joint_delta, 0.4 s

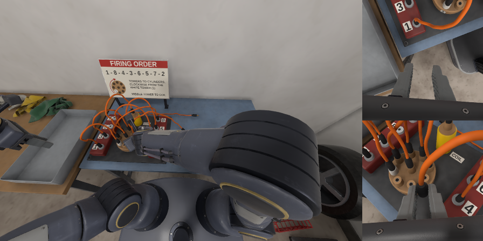R joints -80 41 -18 109 -52 12 67, 323 235 196, 48 49 -72, 71 -70 0, 16. L joints -30 -33 -48 95 -35 92 -50, 218 499 311, 18 -9 -98, -43 -90 0, 28. Torso joints 495. Base. Head 3 53. Camera 45 6 700, 60 3 -80, 5 -100 0

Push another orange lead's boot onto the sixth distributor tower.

R509627453427497423528484 B500500500
